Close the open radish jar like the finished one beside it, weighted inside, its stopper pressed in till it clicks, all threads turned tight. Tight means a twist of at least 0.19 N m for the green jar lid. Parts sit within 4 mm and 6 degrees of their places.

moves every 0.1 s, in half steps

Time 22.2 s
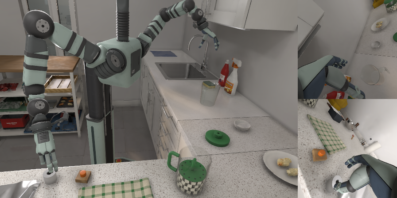C527 R422631376505599490543489411056t512505605i520574605m506574606r492534555e410522422 L595556545500600500405500532081t513510603i518411604m503411605r489410602e530518602

Re509502487
hold
hold
hold
hold
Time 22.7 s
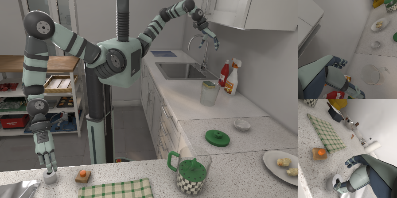C527 R421631376505599490543489411056t512505605i520574605m506574606r492534555e411523421 L595556545500600500405500532081t513510603i518411604m503411605r489410602e530518602

R486508497e504510483
R477518493e505522471
R480530494e497532473
R487538494
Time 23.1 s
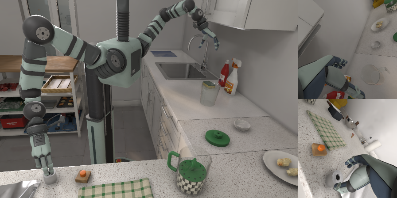C527 R418634375505599490543489411056t512505605i520574605m506574606r492534555e411527416 L595556545500600499405500532081t513510603i518411604m503411605r489410602e530518602

R492540498
R497536502t500501500i500498500m500498500
R499532503t500505500i500495500m500495500
R501526502i500495500
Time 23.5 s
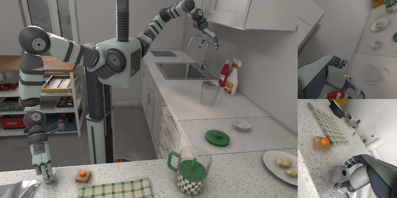C527 R417643375505599490543489411053t512506605i520572605m506572606r492534555e408535413 L595556545500600500405500532081t513510603i518411604m503411605r489410602e530518602

R500514500i500495500m500495500
R498504501t500504500i500495500m500494500
Rt500504500i500495500m500494500
R499498503t500504500i500495500m500494500
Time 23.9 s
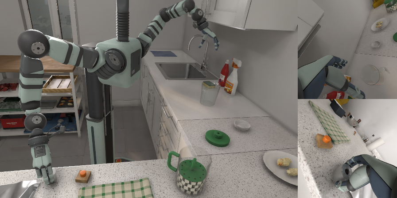C527 R417645375505599490543489411041t512511605i520565605m506565606r492534555e408536413 L595556545500600500405500532081t513510603i518411604m503411605r489410602e530518602

Rt500504500i500495500m500494500
Rt501500500i500495500m500497500
Rt501505499i500498499m500497498
Rt501517497i499493499m499492497r500500498
Rt502528493i498489497m499488495
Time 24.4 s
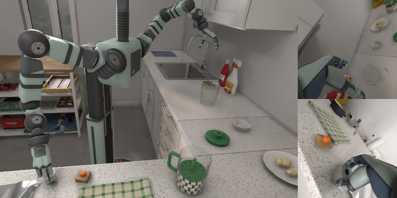C527 R417645375505599490543489411036t513513604i520562605m505561605r492534555e408536413 L595556545500600500405500532081t513510603i518411604m503411605r489410602e530519602

Rt502529492i498487497m499487495r500500497
Rt502529492i498485496m500485495
Rr500500498
R499498503r500500498
Rr500500498
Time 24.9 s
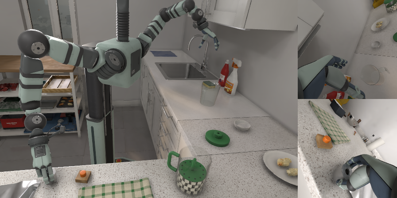C527 R417645375505599490543489411034t512514604i520562605m505561605r492534551e408536413 L595556545500600500405500532081t513510603i518411604m503411605r489410602e530518602

R498498504
Rr500500498
hold
R499498503
Rr500501498e488498515
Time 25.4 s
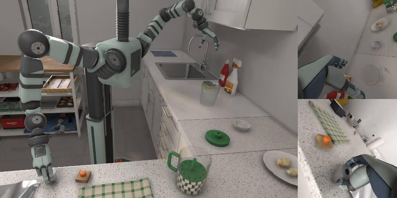C527 R417645375505599490543489411034t512514604i520562605m505561605r492534549e408536413 L595556545500600500405500532081t513510603i518411604m503411605r489410602e530518602

Re468496539
R498496501e456500554
Re455504559
Rr500501499e455510564
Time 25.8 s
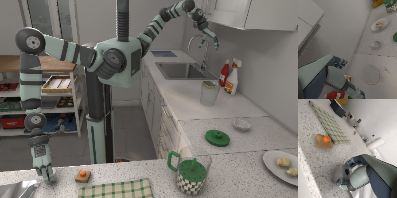C527 R417645375505599490543489411034t512514604i520562605m505561605r492535547e400536423 L595556545500600500405500532081t513510603i518411604m503411605r489410602e530518602

Re458516562
R502492499e468514551
R505482492498502501500e488498526
R509470480498508501500e508480502
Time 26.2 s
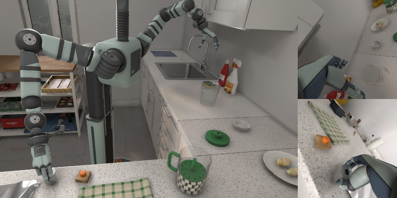C527 R417644374505599490543489410034t512514604i520561605m505561605r492536547e393539433 L595556545500600500405500532081t513510603i518411604m503411605r489410602e530518602

R520456461500516500500
R537444446500524500500
R554434443500526500500
R565432450500522500500
